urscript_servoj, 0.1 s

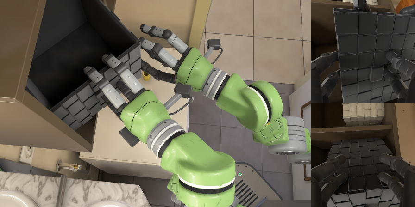R joints -48 76 53 26 125 85 -11, 611 208 1674, 94 32 -5, -6 0 -100, 55, tips 18 -36 147, 18 35 147, -18 36 146, -18 -37 146. L joints 22 89 51 42 149 136 129, 581 315 1721, 97 4 -26, -26 -1 -97, 69, tips 18 46 147, 18 -39 146, -18 -38 150, -18 44 150. Torso joints 747. Camera 360 377 2234, 24 -19 -95, -64 -77 -1
servoj([-0.8392, 1.3324, 0.9177, 0.4623, 2.1731, 1.4802, -0.1923]) # right
rq_move(143) # right
set_thumb([0.018, -0.036, 0.147]) # right
set_index([0.018, 0.035, 0.147]) # right
set_middle([-0.018, 0.036, 0.146]) # right
set_ring([-0.018, -0.037, 0.146]) # right
servoj([0.3907, 1.5510, 0.8950, 0.7331, 2.6033, 2.3736, 2.2602]) # left
rq_move(116) # left
set_thumb([0.018, 0.046, 0.147]) # left
set_index([0.018, -0.039, 0.146]) # left
set_middle([-0.018, -0.038, 0.150]) # left
set_ring([-0.018, 0.044, 0.150]) # left
set_torso([0.747])

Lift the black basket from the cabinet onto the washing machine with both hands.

servoj([-0.8420, 1.2073, 1.1071, 0.5180, 2.1295, 1.6317, -0.3161]) # right
rq_move(142) # right
set_index([0.018, 0.036, 0.147]) # right
set_middle([-0.018, 0.035, 0.147]) # right
set_ring([-0.018, -0.040, 0.147]) # right
servoj([0.2957, 1.5073, 1.0533, 0.6944, 2.4127, 2.5228, 2.1684]) # left
rq_move(124) # left
set_index([0.018, -0.034, 0.145]) # left
set_middle([-0.018, -0.032, 0.150]) # left
set_ring([-0.018, 0.032, 0.149]) # left
